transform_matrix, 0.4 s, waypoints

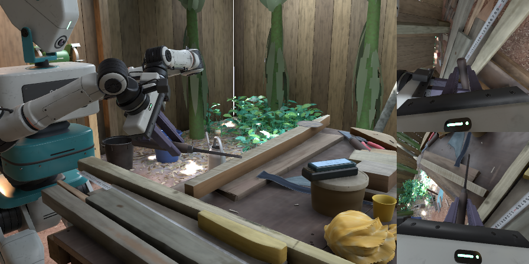R 579 86 146, 0 66 -75, 36 -70 -62, 24. L 508 51 157, 40 -53 -75, -46 58 -67, 26. Camera 1293 -556 449, -68 69 -27, 72 70 -3
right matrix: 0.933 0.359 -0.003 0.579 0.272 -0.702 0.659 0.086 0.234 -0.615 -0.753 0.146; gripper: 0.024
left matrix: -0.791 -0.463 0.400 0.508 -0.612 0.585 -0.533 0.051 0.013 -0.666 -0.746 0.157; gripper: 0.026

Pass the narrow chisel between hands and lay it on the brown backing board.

right matrix: 0.933 0.360 -0.004 0.579 0.274 -0.702 0.657 0.086 0.234 -0.614 -0.754 0.146; gripper: 0.046
left matrix: -0.790 -0.465 0.399 0.508 -0.613 0.584 -0.532 0.051 0.014 -0.665 -0.747 0.157; gripper: 0.000
